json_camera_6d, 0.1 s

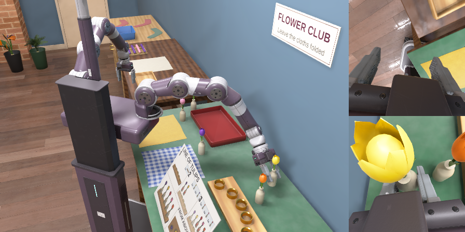R 443 275 1372, 35 91 -20, -90 26 -36, 37. L -311 -234 2001, 3 85 53, 92 19 -35, 94. Base. Camera 1074, -3 -85 -53
{"right": {"position": [0.443, 0.275, 1.372], "rotation": [0.271, -0.308, -0.912, -0.897, 0.264, -0.356], "gripper": 0.037}, "left": {"position": [-0.311, -0.234, 2.001], "rotation": [0.392, -0.498, 0.774, 0.920, 0.187, -0.345], "gripper": 0.094}, "base": [0.000, 0.000, 0.000]}

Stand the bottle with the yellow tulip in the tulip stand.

{"right": {"position": [0.403, 0.243, 1.378], "rotation": [0.305, -0.310, -0.900, -0.877, 0.278, -0.393], "gripper": 0.024}, "left": {"position": [-0.311, -0.234, 2.001], "rotation": [0.392, -0.499, 0.773, 0.920, 0.186, -0.346], "gripper": 0.094}, "base": [0.000, 0.000, 0.000]}
